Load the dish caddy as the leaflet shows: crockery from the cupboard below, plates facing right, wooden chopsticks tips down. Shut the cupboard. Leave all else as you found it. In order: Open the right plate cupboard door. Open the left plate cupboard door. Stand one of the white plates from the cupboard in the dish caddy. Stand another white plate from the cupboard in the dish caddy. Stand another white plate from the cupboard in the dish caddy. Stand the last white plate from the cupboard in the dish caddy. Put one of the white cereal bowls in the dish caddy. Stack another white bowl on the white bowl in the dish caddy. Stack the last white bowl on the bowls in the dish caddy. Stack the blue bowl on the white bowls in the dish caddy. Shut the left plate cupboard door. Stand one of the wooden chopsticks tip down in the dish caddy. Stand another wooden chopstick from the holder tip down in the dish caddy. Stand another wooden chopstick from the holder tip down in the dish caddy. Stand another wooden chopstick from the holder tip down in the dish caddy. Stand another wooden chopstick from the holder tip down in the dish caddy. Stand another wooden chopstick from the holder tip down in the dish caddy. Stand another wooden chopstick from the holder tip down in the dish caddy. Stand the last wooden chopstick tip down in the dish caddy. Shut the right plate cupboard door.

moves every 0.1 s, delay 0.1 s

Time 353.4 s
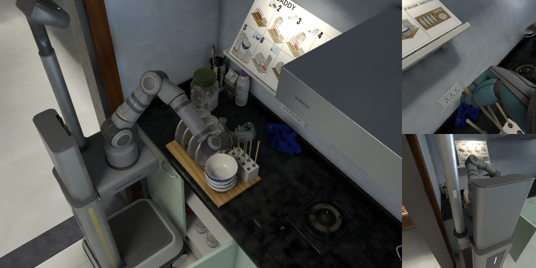C550 R552800511529526592594510467000t512534605i514543606m506537560e461759526

R500500500500499500500t501507498i501494498m500500499
Rt501507498m500500498
hold
R499499497501500499500m500500498
R498498494502500499500
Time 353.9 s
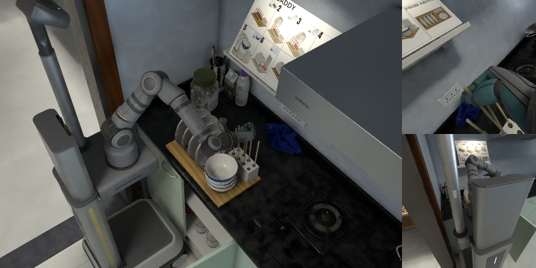C550 R552800511528526592594510468000t512535605i514543605m506537558e461759526

R498498492503500499500
R498498492504500499500m500500499
R498498493
R497498493503500499500
hold
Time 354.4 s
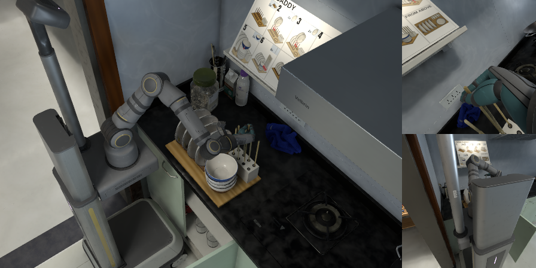C550 R551799508529521593594510469000t512535605i514543605m506537557e462759524

hold
hold
hold
R501500501
R501500503
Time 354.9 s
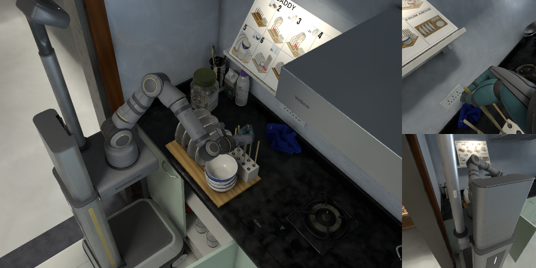C550 R550799507529520594595510469000t512535605i514543605m506537557e462759523

R501501505
R501501505
hold
hold
hold
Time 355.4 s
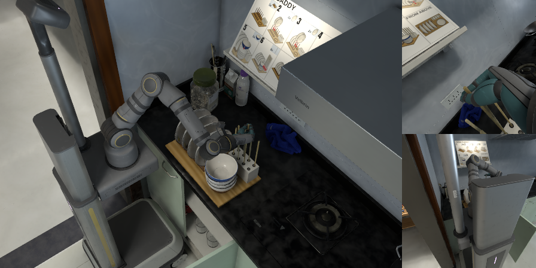C550 R551800508529520594595510469000t512535605i514543605m506537557e462759523

R499500498
R498501495
R498501495
hold
R500500499
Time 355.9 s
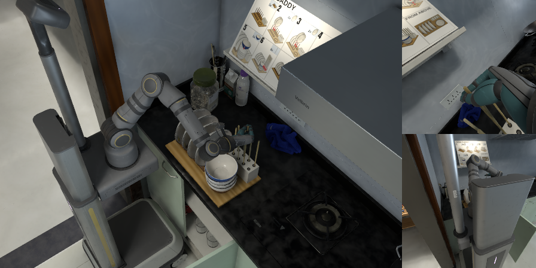C550 R550800507529520594594510469000t512535605i514543605m506537557e462759523

hold
hold
R500499501
R501498501
R501498502
